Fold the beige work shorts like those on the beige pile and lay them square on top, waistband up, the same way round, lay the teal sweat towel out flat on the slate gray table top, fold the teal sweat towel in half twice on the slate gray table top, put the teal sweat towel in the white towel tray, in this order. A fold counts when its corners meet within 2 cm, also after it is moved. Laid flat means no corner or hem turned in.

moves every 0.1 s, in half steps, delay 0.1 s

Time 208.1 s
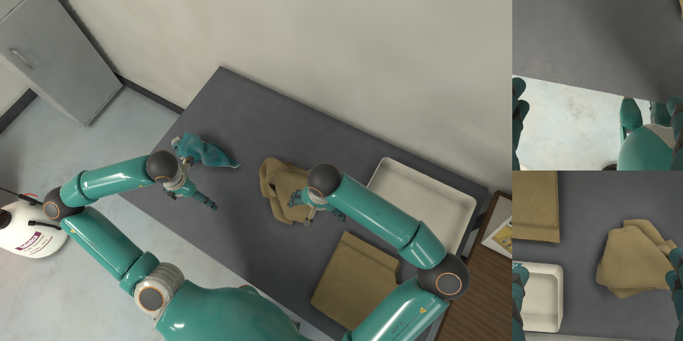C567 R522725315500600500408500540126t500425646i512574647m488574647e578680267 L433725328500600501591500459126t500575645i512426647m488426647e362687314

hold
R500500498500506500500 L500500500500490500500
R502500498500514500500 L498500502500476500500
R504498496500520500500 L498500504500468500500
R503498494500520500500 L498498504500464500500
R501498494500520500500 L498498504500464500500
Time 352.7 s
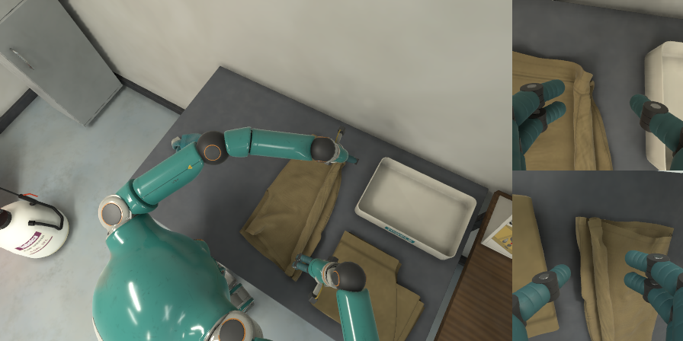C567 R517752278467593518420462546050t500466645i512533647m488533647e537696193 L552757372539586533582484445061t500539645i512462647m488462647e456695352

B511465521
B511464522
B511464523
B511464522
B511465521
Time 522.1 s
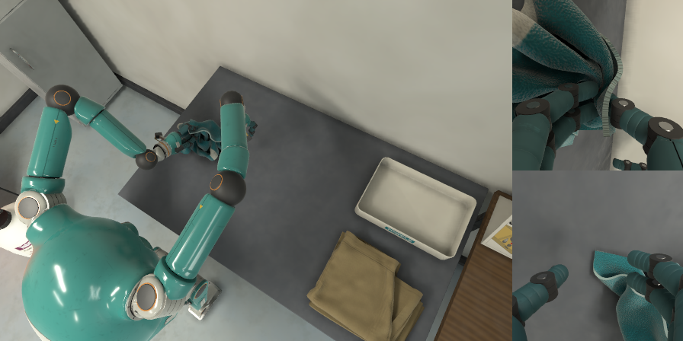C567 R463766397500600500417500444054t500463646i512535646m488535647e465696323 L418768409553547571528411537000t500510646i512493647m488494647e337692398

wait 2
Lt500476485i500518490m500517490
Lt500494495i500502497m500501497
Lt500509499i500489499m500488499
Lt500512500i500487500m500485500
Lt500513500i500487500m500485500
Lt500507501i500493501m500492501
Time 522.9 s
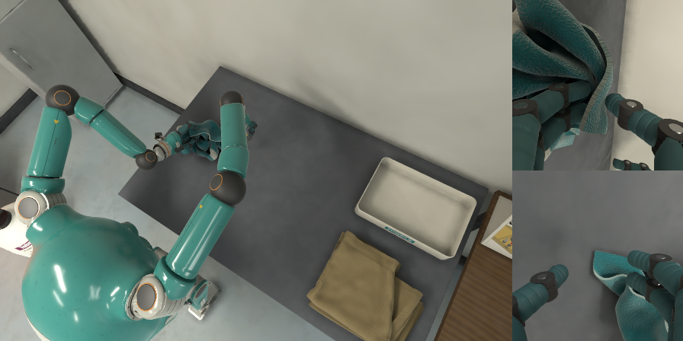C567 R463766397500600500417500444054t500463646i512535646m488535647e465696323 L418768409553547571528411537022t500520645i512481646m488482646e337692398

Lt500502500i500498500m500498500
Lt500499500i500501500
L500498500
Lm500501500
L500496500t500499500
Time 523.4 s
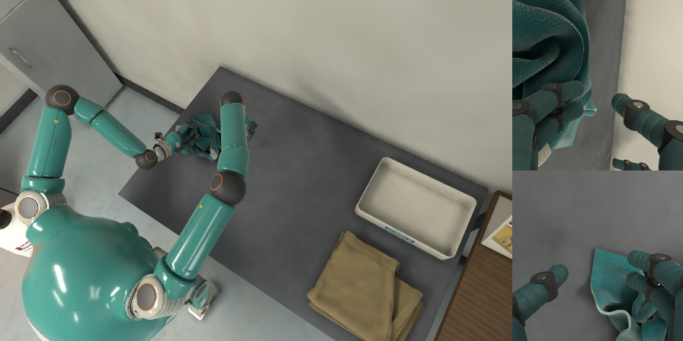C567 R463766397500600500417500444054t500463646i512535646m488535647e465696323 L418767409553547571528411537026t500522645i512479647m488479646e337692398

hold
L500498500
L500498500
hold
L500498500
hold
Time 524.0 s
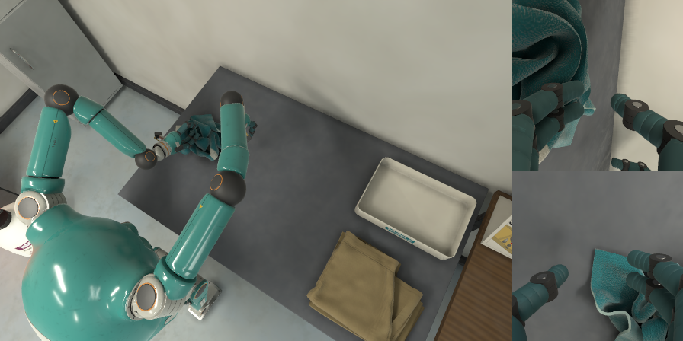C567 R463766397500600500417500444054t500463646i512535646m488535647e465696323 L418767409553547571528411537025t500521645i512479647m488480646e337692398

hold
hold
L498492502493498505500t500508500i500492500m500492500
L497484506485498510500t500513500i500488500m500487500
L495476507483498512500
L493474507483498512500i500493500e480456484
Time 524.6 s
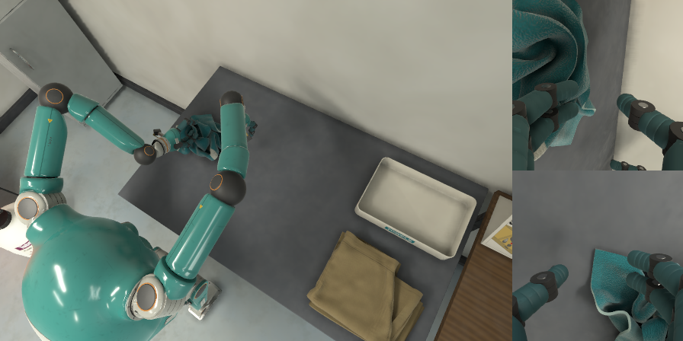C567 R463766397500600500417500444054t500463646i512535646m488535647e465696323 L417764410549555567533417545044t500531645i512470647m488470646e333687397

L493472509485498512500e480458484
L495474509485498512500
L495480509483498512500
L493486511483498512500
L493492513481498512500
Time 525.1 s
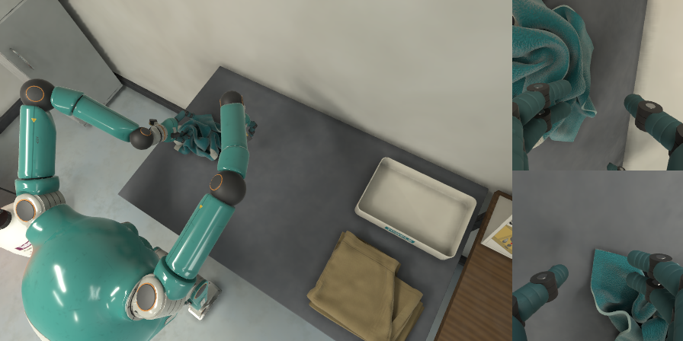C567 R463766397500600500417500444054t500463646i512535646m488535647e465696323 L415758412541570559540429557050t500534645i512467647m488467646e329678393

L494496517480498514500
L494498519480498514500e499486492
L496500521478498515500
L497498525478500515500
L495500527480500514500
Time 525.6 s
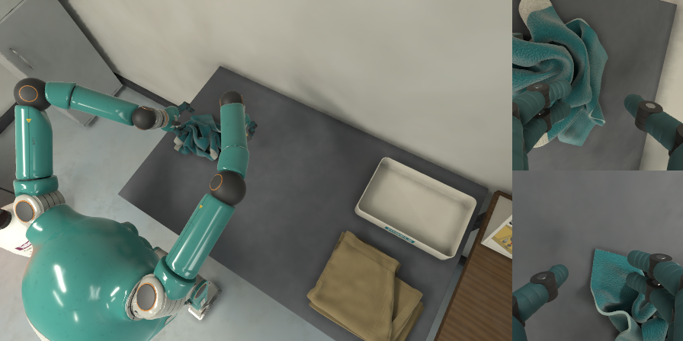C567 R463766397500600500417500444054t500463646i512535646m488535647e465696323 L414757418530585544548447570050t500534645i512467647m488467646e328676392

L497500527479498512500
L497498529478498515500
L497500529478500515500
L499500526480500514500
L499500526480500514500
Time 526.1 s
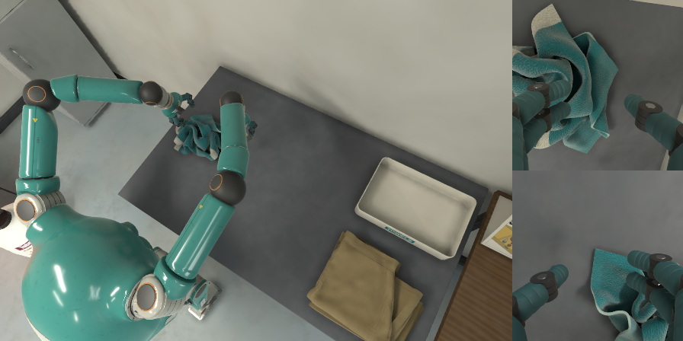C567 R463766397500600500417500444054t500463646i512535646m488535647e465696323 L413757425517595525553469579050t500534645i512467647m488467646e332681394

L499500526480498514500
L499500524480498514500
L498500520480500514500
L500500518479500512500
L502500514479498512500
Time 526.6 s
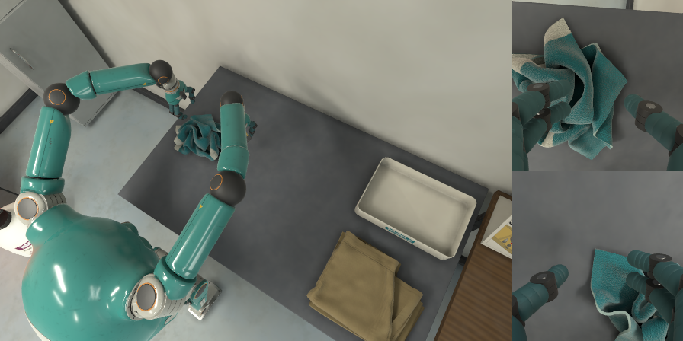C567 R463766397500600500417500444054t500463646i512535646m488535647e465696323 L412757431504600506555493583050t500534645i512467647m488467646e343689395

hold
L500500502496500502500
hold
hold
R500500500500512500500t500504500i500496500m500496500 L498502504496488500500t500496500i500504500m500504500
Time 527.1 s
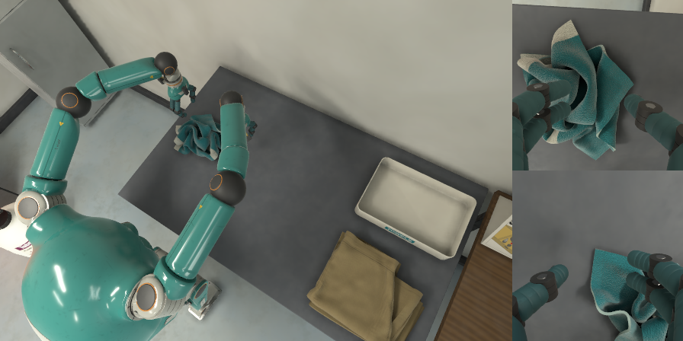C567 R463766397500600500417500444054t500463646i512535646m488535647e465696323 L412757431500600500555500584050t500534645i512467647m488467646e347692395

R498500502500524500500t500505500i500495500m500495500 L499506506492476499500t500495500i500505500
R496502502500526500500t500505500m500495500 L499508508490472497500i500504500m500505500
R496502502500526500500t500505500i500495500m500495500 L497508508490474497500m500502500
R496500504500528500500t500504499i500497499m500497499 L497508510490474499500t500492498i500507499m500506499
R496500504500528498500t500510498i500492499m500492499e491496505 L499512510490472499500t500499500i500501500m500501500
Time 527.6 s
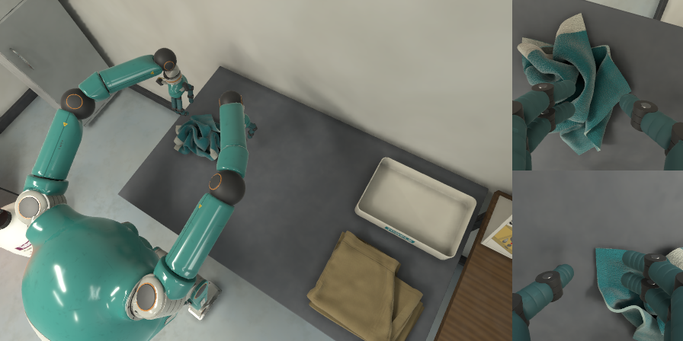C567 R462766398499600500407500463043t500469646i512530647m488529647e465696324 L412759433503600492535507593041t500529645i512472647m488471646e348695396

R496502502500528498500t500503500i500498500m500498500 L497512512490472497500t500501500
R495502505500526500500t500507498i500495499m500495499 L497512512490474497500
R495504505500526502500t500496501i500502501m500503501 L497514512490474499500i500498500
R495502505500528500500e493498505 L497514512490472499500
R495500505500528500500m500503501 L497512512490472497500
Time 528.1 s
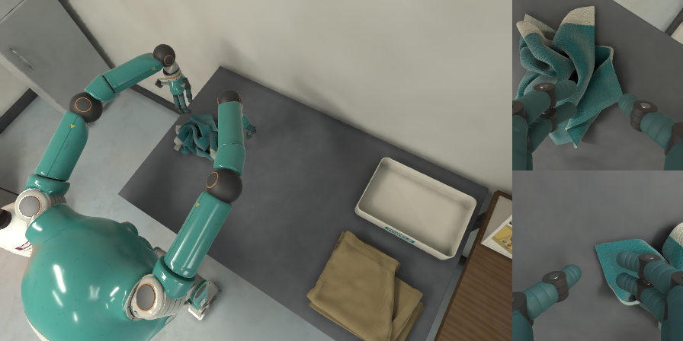C567 R461767399500600500400500492036t500473645i512527646m488527646e462696325 L411763436508598482508518598040t500529645i512472647m488472646e351702396

R495500505500526500500 L497514510490474497500
R495502505500526500500 L499514510488474499500
R496504504500528500500e493498505 L499514510488472499500
R496502504500528500500 L501514510490472497500
R495500505500526500500 L499514508492474497500
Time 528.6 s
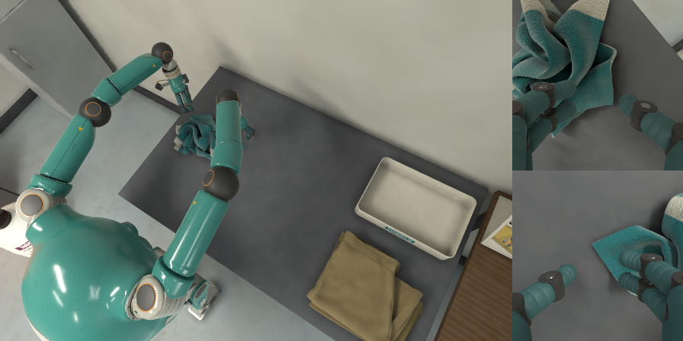C567 R460767400500600500401500515039t500471645i512528647m488528647e461696326 L411766439515596475485527595040t500529645i512472647m488472646e354708396

R495504505500526500500 L501514506492478497500
R495506505500526500500 L501514506493480495500
R495508505500526500500 L502516504495480493500
R495508507500526500500e489500507 L502516504495480493500
R493510507500526500500 L502518504495480493500
